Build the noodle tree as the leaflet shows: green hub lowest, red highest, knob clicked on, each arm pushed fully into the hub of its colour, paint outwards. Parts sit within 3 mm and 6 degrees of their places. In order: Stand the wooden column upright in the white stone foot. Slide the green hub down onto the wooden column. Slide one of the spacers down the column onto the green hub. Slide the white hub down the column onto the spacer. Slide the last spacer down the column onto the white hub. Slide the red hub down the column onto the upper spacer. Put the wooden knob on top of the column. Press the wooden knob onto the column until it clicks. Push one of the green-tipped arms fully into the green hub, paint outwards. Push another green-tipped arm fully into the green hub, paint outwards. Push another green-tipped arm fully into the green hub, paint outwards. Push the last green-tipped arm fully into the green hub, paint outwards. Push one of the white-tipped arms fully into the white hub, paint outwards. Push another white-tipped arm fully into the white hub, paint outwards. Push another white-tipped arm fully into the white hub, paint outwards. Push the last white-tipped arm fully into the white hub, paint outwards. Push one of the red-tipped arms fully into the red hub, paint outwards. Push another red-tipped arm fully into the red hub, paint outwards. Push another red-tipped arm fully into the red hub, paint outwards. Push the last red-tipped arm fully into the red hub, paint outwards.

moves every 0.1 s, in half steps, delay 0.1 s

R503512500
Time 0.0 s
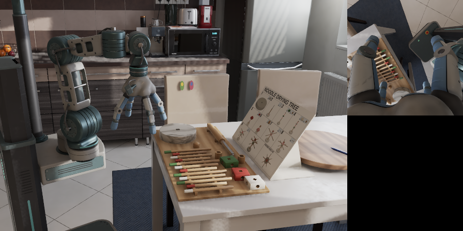C520 R468610527500600500448500585160t500407658i593500658m500593658r407500658e408555551

R504508498e484496495
R504496498e485484497
R506480499e486470499
R504466501e483458493
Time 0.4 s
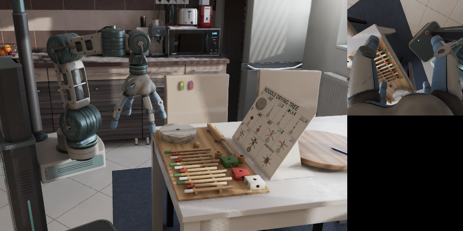C520 R468607527500600500448500585160t500407658i593500658m500593658r407500658e408552551

R504456501e477454481
R503454500e474452481
R503460500e479454492
R504464501e481456499
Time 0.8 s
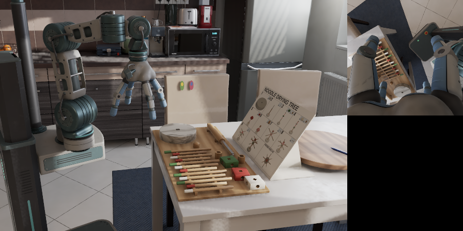C520 R468595527500600499448501585160t500407658i593500658m500593658r407500658e407542548

R506464499e480456497
R504462498e478456499
R503464500e480456503
R503468502e486456509
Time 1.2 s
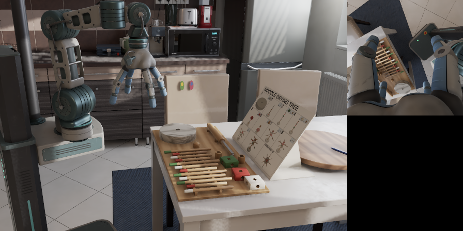C520 R468586527500600499448501585160t500407658i593500658m500593658r407500658e407532548

R504478501e494460525
R503492500e490476520
R504504501
hold
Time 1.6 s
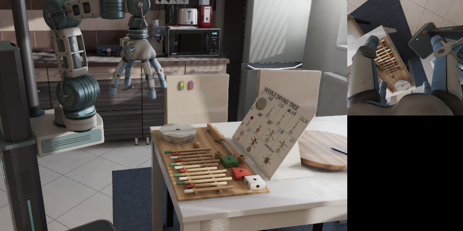C520 R468581527500600500448500585160t500407658i593500658m500593658r407500658e408526551

hold
hold
hold
B500500497
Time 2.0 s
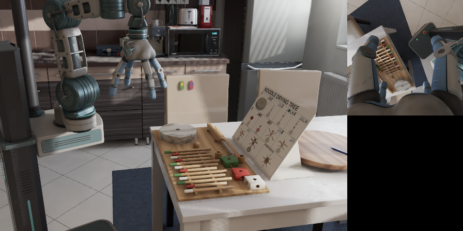C520 R468581527500600500448500585160t500407658i593500658m500593658r407500658e408526551

R506512499 B502500490
B503500479
B504500468
B506500459
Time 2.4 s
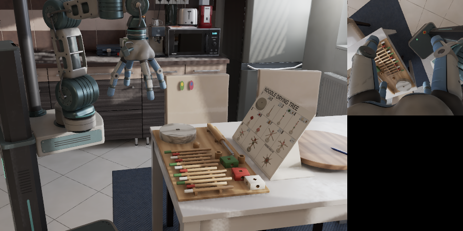C520 R466581523500600500452500588160t500407658i593500658m500593658r407500658e408526550

R502512497 B508500451
B509500443
B509500436
B510499430
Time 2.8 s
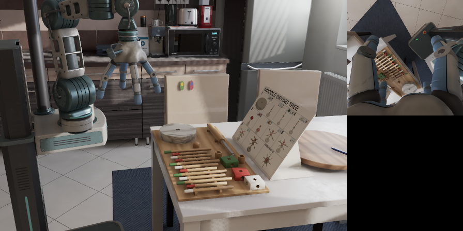C520 R459581511500600500468500595160t500407658i593500658m500593658r407500658e406526548

B511499425
B512499422
B512499421
B511499421
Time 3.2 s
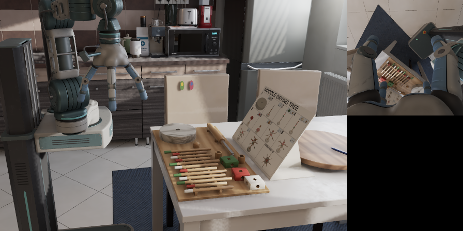C520 R447581498500600500491500600160t500407658i593500658m500593658r407500658e404526546

B511499421
B511499423
B511500427
B510500433
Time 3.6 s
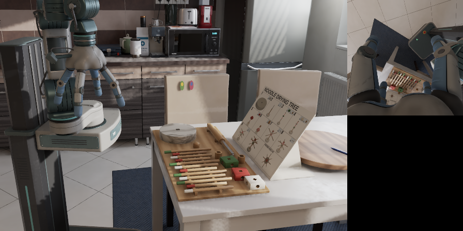C520 R432581488500600500514500599160t500407658i593500658m500593658r407500658e401526544

B509500438
B508500444
B507500453
B507500461
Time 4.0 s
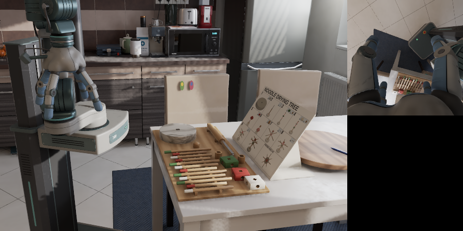C520 R420581483500600500530500595160t500407658i593500658m500593658r407500658e399526544

B506500467
B504500478
R504512498 B502500490
hold
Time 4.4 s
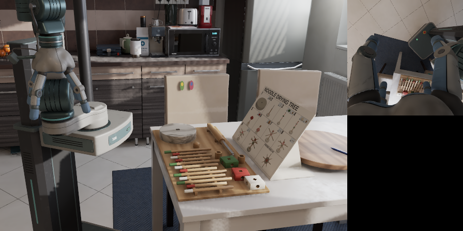C520 R415581482500600500537500593160t500407658i593500658m500593658r407500658e398526544

hold
hold
R516516499500500500500t500504500i496500500m500496500r504500500 B500500500
R533520502501500498500t500512500i488500500m500488500r512500500
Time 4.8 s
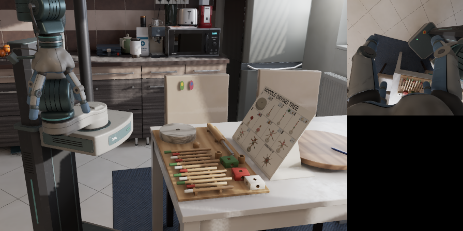C520 R416581482501600500537499593160t500408658i592500658m500592658r408500658e399526544

R559528504500502500500t500512500e537510534
R579536508t500511499i489500499m500489499r511500499e574520554
R597540516499502502500t500511499i490500499m500490499r510500499e582524560
R599530528498502503500t500512500i489500500m500489500r511500500e539520546
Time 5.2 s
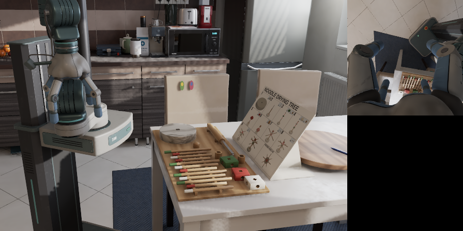C520 R431587484502600501538498593135t500423657i578500657m500578657r422500657e413529550

R600528533498504503500t500513500i488500500m500488500r512500500e504514528
R609534537t500513500i488500500m500488500r512500500e501510516
R618542542499504502500t500512500i488500500m500488500r512500500e509508514
R617542553t500512500i488500500m500488500r512500500
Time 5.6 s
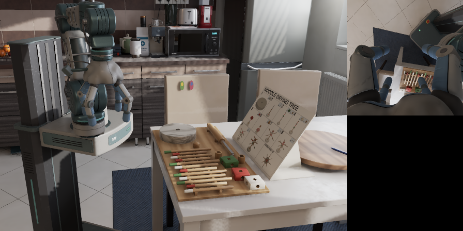C520 R453593492500600500540500592105t500440657i564500657m500564657r436500657e417530551

R610540563500504500500t500512500i488500500m500488500r512500500
R605538570501504498500t500512500i488500500m500488500r512500500
R601540576501504498500t500512500i488500500m500488500r512500500
R592540584501504498500t500505500i488500500m500488500r512500500
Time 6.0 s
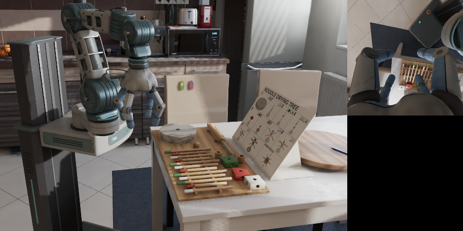C520 R475601507499600499543501591077t500454657i550500658m500550658r450500658e423529550

R587538591502504497500t500505500i495500500m500495500r505500500
R581538596502504497500i495500500m500495500r505500500
R577538601502504497500i496500499m500496499r504500499
R572538605502504497500t500508498i487500497m500487497r513500497
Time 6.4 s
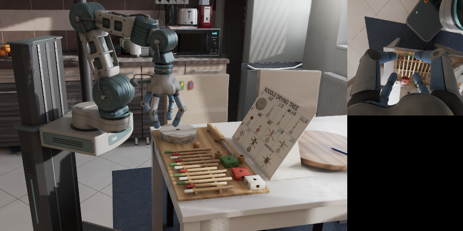C520 R492609527500600499545501589064t500459657i543500657m500543658r457500658e430529552

R568538607502504497500t500502499i497500499m500497499r503500499
R565538607504504495500t500499501i501500501m500501501r499500501
R563538610t500496501
R560538611501504496500
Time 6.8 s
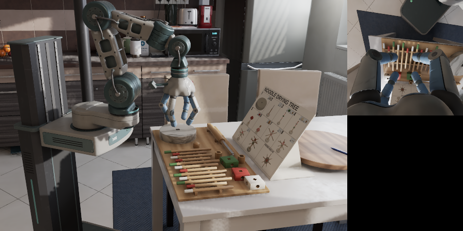C520 R505617550502600500547499588060t500460657i540500657m500540657r460500657e441527556

R560538611501504496500i501500500m500501500r499500500
R562538612504504495500
R562538612
R559538612502504497500
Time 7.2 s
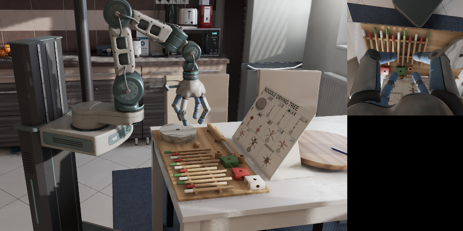C520 R517625574503600500549498587062t500460657i541500657m500541657r459500657e457525563

R561538614502504497500
R561540614502504497500
R562540612502504497500
R562538612504504498500
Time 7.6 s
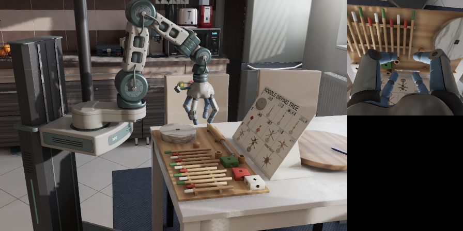C520 R529633598505600500552498586062t500460657i541500657m500541657r459500657e474527577

R561536614504504498500
R561538614502504497500
R561538614502504497500
R561542614502504497500
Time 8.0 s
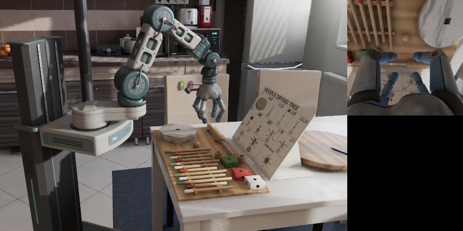C520 R540641622505600500554497584062t500460657i541500657m500541657r459500657e489535594

R559546605
R549552588502504497500
R537552564
R524544535
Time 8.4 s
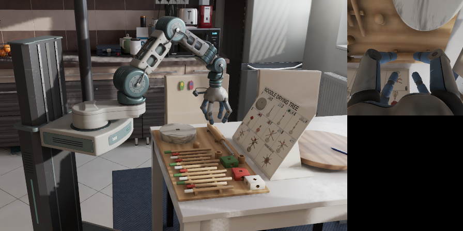C520 R550651641506600500556497583062t500460657i541500657m500541657r459500657e499546608

R513532512
hold
R506506499503500500500
hold
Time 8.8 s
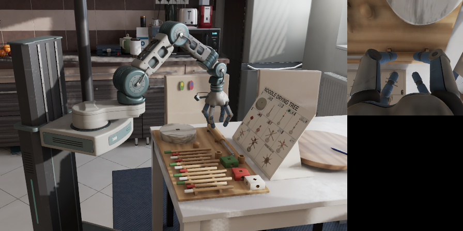C520 R551655642507600501556495583062t500460657i541500657m500541657r459500657e500548610

hold
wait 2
R504504501
R504506501
hold
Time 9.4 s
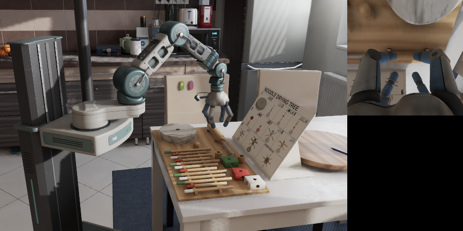C520 R551655642507600501556495583062t500460657i541500657m500541657r459500657e501549610

R504504501
hold
hold
R502512501
R502526501
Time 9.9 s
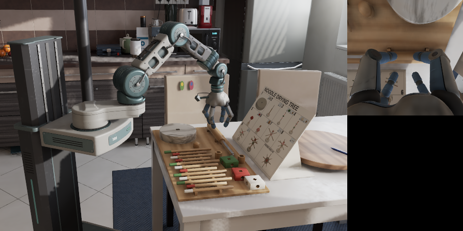C520 R552655642507600501556495583062t500460657i541500657m500541657r459500657e501549610

R502542501
R500554503
R500550503
R502538501
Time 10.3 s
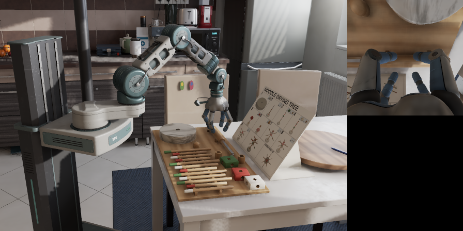C520 R551664642507600501556495583062t500460657i541500657m500541657r459500657e504554612

R503528500
R503524500
R504516501
hold
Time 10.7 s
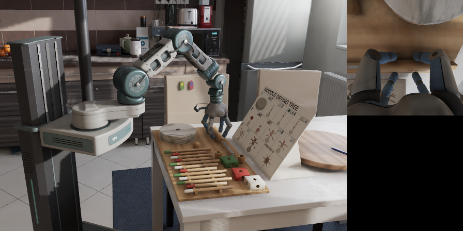C520 R551669643507600501556495583062t500460657i541500657m500541657r459500657e505556613

hold
R503502500499500504500t500503500i497500500m500497500r503500500
R504502501497500510500t500505499i492500498m500492498r508500498
R507504500497500518500t500502500i497500500m500497500r503500500
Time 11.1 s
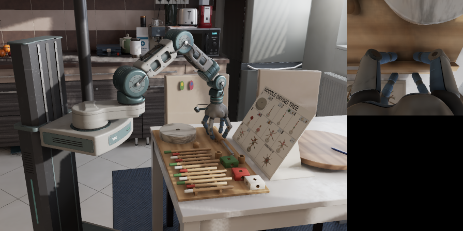C520 R551669643504600501556498583057t500462657i538500657m500538657r462500657e506557613

R508504499496500522500t500507498i488500497m500488497r512500497
R508502499496500526500t500499501i502500501m500502501r498500501
R508502499494500528500
R510502500496500526500i505500502m500506502r494500502
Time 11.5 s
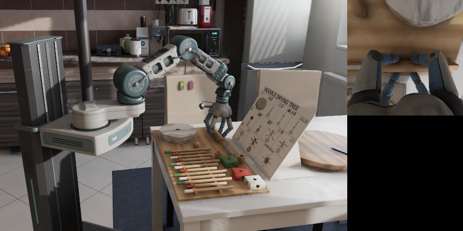C520 R551669642486599497555511583052t500464657i535500657m500535657r465500657e512566613

R509504501495500524500i503500501m500503501r497500501
R509504501496500519500i501500500
R509506501498500513500
R509508501500500507500
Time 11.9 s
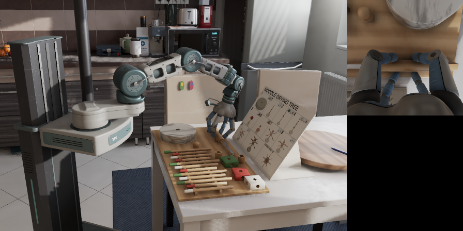C520 R552668642473596494553520583056t500462658i538500658m500538657r463500658e516578613

R506508502
hold
hold
Rt500505500i495500500m500495500r505500500
hold
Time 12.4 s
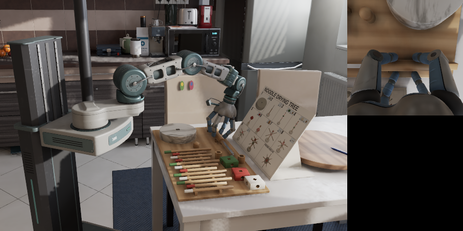C520 R552668642472596494552520583055t500463658i537500657m500537657r463500658e516579613

Rt500506500r505500500
Rt500501500i495500500m500495500r505500500
Ri501500500m500495500r505500500
Ri501500500m500495500r501500500
Rt500506498i492500498m500494498r507500498
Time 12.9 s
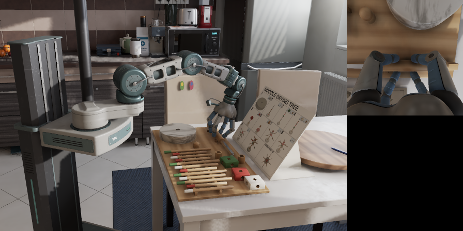C520 R552668642472596494553521583046t500466658i534500658m500531658r469500658e516579613

Rt500517493i475500490m500480491r522500490
Rt500525488i463500480m500466481r535500480
Rt500526487i461500477m500463478r538500477
hold
Ri463500478
